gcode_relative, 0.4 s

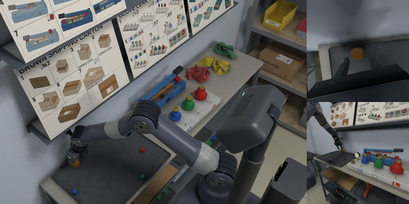R 652 255 904, 33 6 -94, 18 -98 0, 55. Base. Camera -157 665 2114, 45 -54 -71, -77 -64 0

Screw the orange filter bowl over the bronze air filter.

G91 G1 X9.0 Y2.2 Z-25.3
